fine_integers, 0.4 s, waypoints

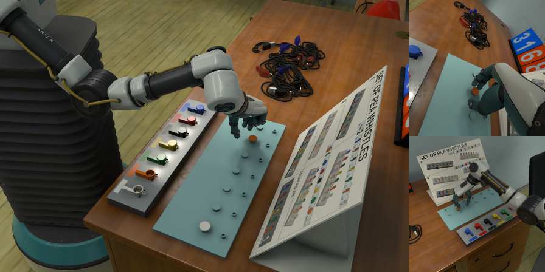R 621 -213 60, 3 6 -100, 59 81 7, 28, tips 15 25 124, 23 68 125, 6 68 125, -10 40 66, -21 39 60. Camera 570 -971 701, -5 75 -66, 100 7 0
62150,-21264,6040,9714,29763,1113,2815,1528,2495,12422,2342,6813,12543,634,6807,12472,-1007,4048,6571,-2149,3907,5972

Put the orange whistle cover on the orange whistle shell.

65087,-20282,4623,10882,29325,781,2786,1521,2524,12416,2339,6808,12544,632,6811,12469,-1013,4055,6553,-2070,3903,5898
